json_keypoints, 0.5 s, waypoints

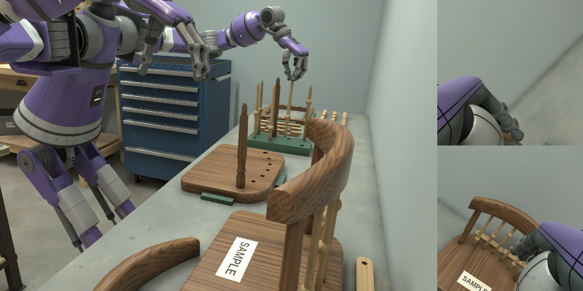R 487 -337 368, 0 0 -100, 100 -1 0, 96, tips 15 -12 123, 21 106 124, 4 106 125, -13 107 122. L 604 330 277, 0 0 -100, -96 28 0, 1, tips 16 -36 124, 23 -51 125, 6 -54 125, -11 -42 60. Base. Camera 761 -858 448, -31 88 -35, 94 34 2
{"right": {"points": [486.6, -336.6, 487.9, 429.1, -336.3, 367.7, 545.1, -337.8, 368.2], "thumb": [15.0, -12.0, 123.1], "index": [21.1, 105.6, 124.2], "middle": [4.0, 106.3, 125.3], "ring": [-12.5, 106.7, 121.6]}, "left": {"points": [603.5, 329.5, 397.0, 593.6, 332.5, 276.9, 613.8, 326.7, 277.0], "thumb": [15.7, -36.3, 123.9], "index": [23.4, -51.2, 125.4], "middle": [5.8, -53.5, 125.3], "ring": [-10.5, -41.6, 60.4]}, "base": [0.0, 0.0, 0.000]}

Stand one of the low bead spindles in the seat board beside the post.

{"left": {"points": [604.1, 216.5, 397.5, 594.5, 219.3, 277.5, 613.7, 213.7, 277.5], "thumb": [15.5, -40.6, 122.5], "index": [23.6, -49.3, 124.3], "middle": [5.7, -50.8, 124.1], "ring": [-10.6, -41.7, 60.5]}}
